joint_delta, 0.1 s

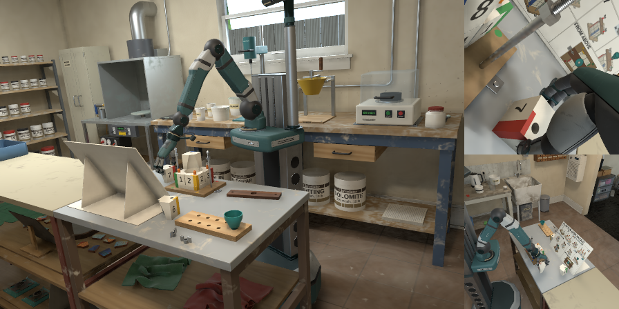R joints 8 24 128 -4 -26, 522 -66 878, -6 -26 -96, 97 22 -12, 55, tips 14 12 125, 24 82 126, 6 81 125. Torso joints 612. Base. Camera 1182 1421 1346, -55 -79 -26, -81 59 -8

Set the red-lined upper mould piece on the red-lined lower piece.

R509505485526613485t502505499i500498500m500499500
